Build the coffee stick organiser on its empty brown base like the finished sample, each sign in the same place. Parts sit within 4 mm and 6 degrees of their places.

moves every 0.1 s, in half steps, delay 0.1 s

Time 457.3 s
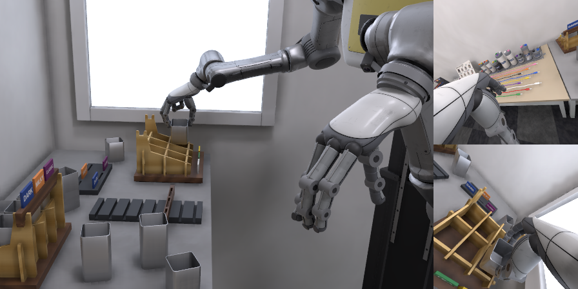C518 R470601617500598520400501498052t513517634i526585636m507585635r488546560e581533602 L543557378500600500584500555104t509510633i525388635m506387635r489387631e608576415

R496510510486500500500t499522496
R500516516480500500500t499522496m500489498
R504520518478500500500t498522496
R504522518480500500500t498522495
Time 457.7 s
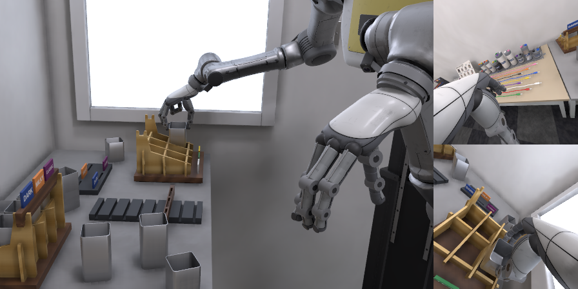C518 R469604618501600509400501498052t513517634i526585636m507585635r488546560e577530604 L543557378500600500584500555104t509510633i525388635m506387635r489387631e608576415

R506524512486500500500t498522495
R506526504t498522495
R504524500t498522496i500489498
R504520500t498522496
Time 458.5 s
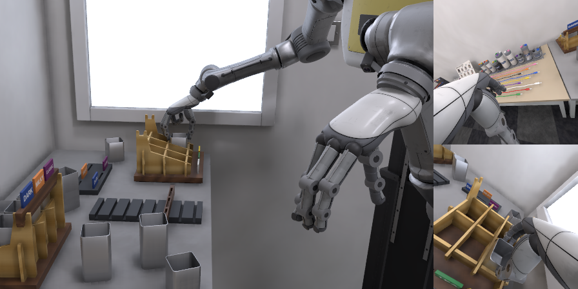C518 R470613621501600499400501498052t513517634i527584635m507584635r488546560e573529606 L543557378500600500584500555104t509510633i525388635m506387635r489387631e608576415

Rt498523496
Rt499512498i499495499m500495499
Rt500501500i500500501m500499500
Rt500499500i500501500m500501500
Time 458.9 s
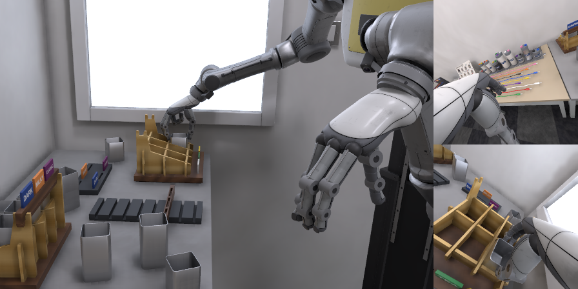C518 R470613621501600499400501498052t513516634i526584635m507585635r488546560e573529606 L543557378500600500584500555104t509510633i525388635m506387635r489387631e608576415

hold
Rt500500499i500501499m500501500
Rt500499500i500501500m500502500
Rt499496500i500505500m500506500r500500501
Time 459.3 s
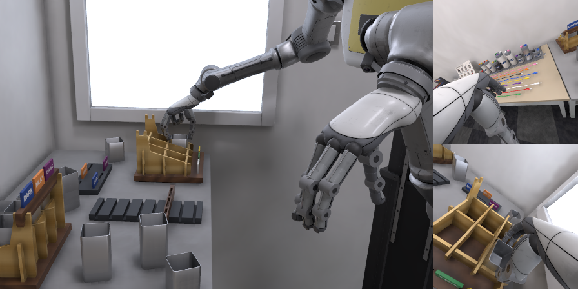C518 R470613621501600499400501498056t513514633i527586635m507586635r488546560e573529605 L543557378500600500584500555104t509510633i525388635m506387635r489387631e608576415

Rt499495500m500507500r500498505
Rt500497500i499504500m500507500r501499506
Rr501499506
R500490500t500501500m500500501r500499506
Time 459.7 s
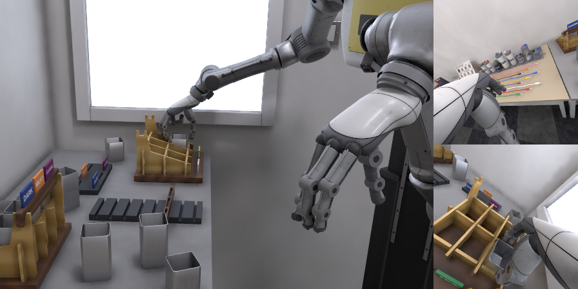C518 R470613621501600499400501498066t512510634i526591635m507593635r489545566e573529606 L543557378500600500584500555104t509510633i525388635m506387635r489387631e608576415

R502476500m500498500
R502456500t500499500i500501500m500499500r500499503
R502436498
R496422498500504500500i500501500
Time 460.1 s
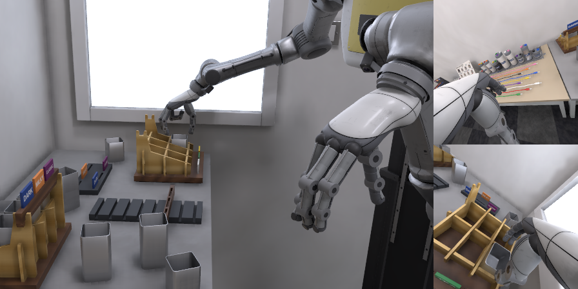C518 R470607621501600499400501498066t512510634i526592635m507592635r489543571e574526607 L543557378500600500584500555104t509510633i525388635m506387635r489387631e608576415

R482412500500512500500
R464418500500522500500
R450440500500530500500
R442464500500534500500
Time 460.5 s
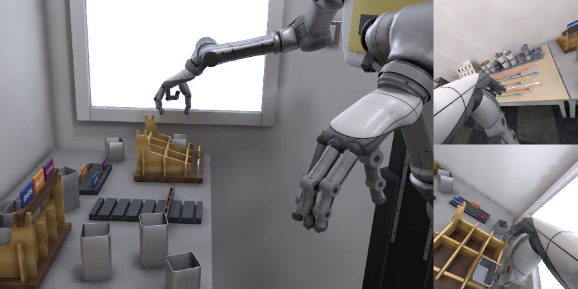C518 R464589621501600499401501510067t512509634i526592635m507593635r489543571e575521609 L543557378500600500584500555104t509510633i525388635m506387635r489387631e608576415

R440482500500536500500
R440492500502536500500
R440500500502534502500
R442506498502534502500
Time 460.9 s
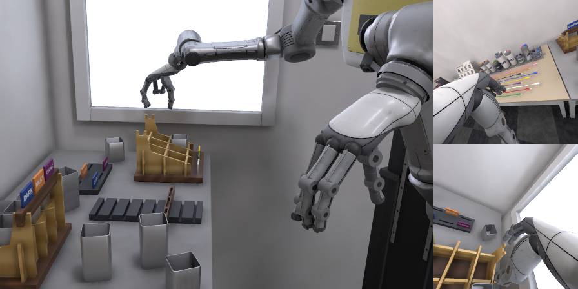C518 R450586621501600499407501536067t512509634i526592635m507593635r489543571e563529606 L543557378500600500584500555104t509510633i525388635m506387635r489387631e608576415

R442512498502536500500
R442512500502536500500
R440514500502534500500
R442516498502534500500
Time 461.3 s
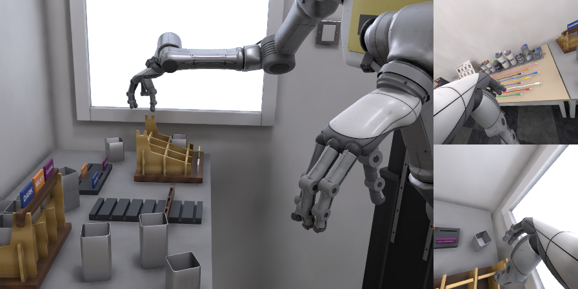C518 R437589621500600499420501560067t512509634i526592635m507593635r489543571e548538599 L543557378500600500584500555104t509510633i525388635m506387635r489387631e608576415

R442520498502536500500
R440526500502536500500
R440534500502534500500
R446548498502532500500
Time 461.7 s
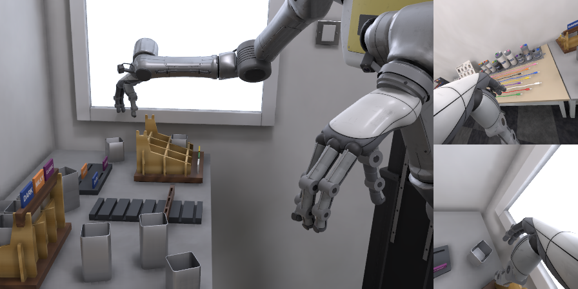C518 R423594621500600499439501580067t512509634i526592635m507593635r489543571e529542588 L543557378500600500584500555104t509510633i525388635m506387635r489387631e608576415

R454562498504528500500
R468564498504520502500
R486554498502510502500
R498536498
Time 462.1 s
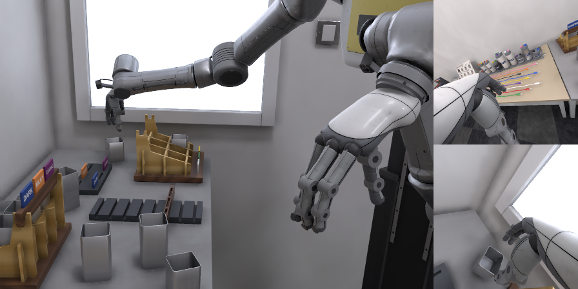C518 R414607621500600500455500589067t512509634i526592635m507593635r489543571e511543575 L543557378500600500584500555104t509510633i525388635m506387635r489387631e608576415

R504514498
R504502498
hold
hold
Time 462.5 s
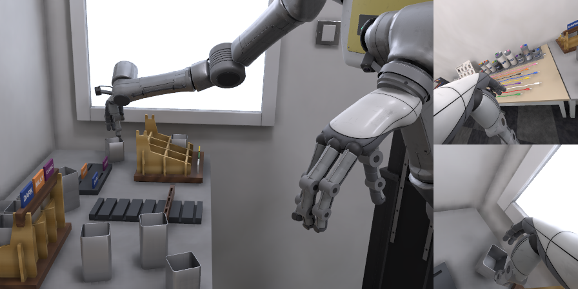C518 R413610621500600500456500590067t512509634i526592635m507593635r489543571e509544572 L543557378500600500584500555104t509510633i525388635m506387635r489387631e608576415

R502516498
R502536496500502500500
R502538496
R502532498t500503500i500498500m500498500
